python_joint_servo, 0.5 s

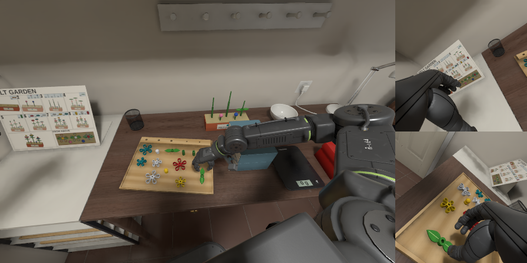R joints 84 66 -111 126 73 -33 -3, 396 -157 70, 0 0 -100, 42 91 0, 28, tips 13 19 105, 20 60 106, 5 60 106, -8 34 55, -18 33 50. L joints 155 77 -133 119 88 -74 40, 459 336 353, 0 0 -100, -100 0 0, 81, tips 13 10 103, 18 -89 104, 3 -90 105, -11 -90 102, -24 -88 86. Torso joints 672. Base. Head -21 46. Camera 128 -28 593, 65 -25 -72, -35 -93 0
right.servo_j([1.465, 1.150, -1.939, 2.191, 1.278, -0.578, -0.053])
right.gripper.move(0.028)
right.move_thumb(0.013, 0.019, 0.105)
right.move_index(0.020, 0.060, 0.106)
right.move_middle(0.005, 0.060, 0.106)
right.move_ring(-0.008, 0.034, 0.055)
right.move_little(-0.018, 0.033, 0.050)
left.servo_j([2.712, 1.349, -2.313, 2.078, 1.538, -1.296, 0.694])
left.gripper.move(0.081)
left.move_thumb(0.013, 0.010, 0.103)
left.move_index(0.018, -0.089, 0.104)
left.move_middle(0.003, -0.090, 0.105)
left.move_ring(-0.011, -0.090, 0.102)
left.move_little(-0.024, -0.088, 0.086)
torso.move(0.672)
base.move(0.000, 0.000, 0.000)
head.move(-0.363, 0.800)

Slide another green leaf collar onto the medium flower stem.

right.servo_j([1.430, 1.127, -1.950, 2.171, 1.248, -0.552, -0.059])
right.move_thumb(0.012, 0.019, 0.105)
right.move_ring(-0.008, 0.033, 0.055)
left.servo_j([2.712, 1.350, -2.313, 2.078, 1.538, -1.296, 0.694])
